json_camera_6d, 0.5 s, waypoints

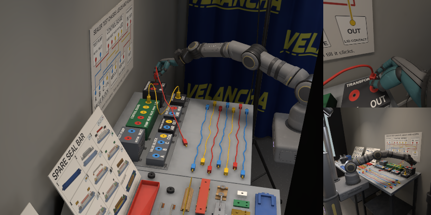R -23 -151 2193, -57 82 -10, -63 -35 69, 3, tips 12 28 104, 14 49 106, 5 38 53. Base. Camera 969, 3 -90 -44
{"arm": {"position": [-0.023, -0.151, 2.193], "rotation": [-0.531, -0.456, -0.714, -0.627, -0.355, 0.693], "gripper": 0.003, "thumb": [0.012, 0.028, 0.104], "index": [0.014, 0.049, 0.106], "middle": [0.005, 0.038, 0.053]}, "base": [0.000, 0.000, 0.000]}

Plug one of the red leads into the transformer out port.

{"arm": {"position": [-0.023, -0.141, 2.198], "rotation": [-0.540, -0.475, -0.695, -0.628, -0.322, 0.708], "gripper": 0.000, "thumb": [0.015, 0.051, 0.094], "index": [0.017, 0.027, 0.095], "middle": [0.005, 0.038, 0.052]}, "base": [0.000, 0.000, 0.000]}
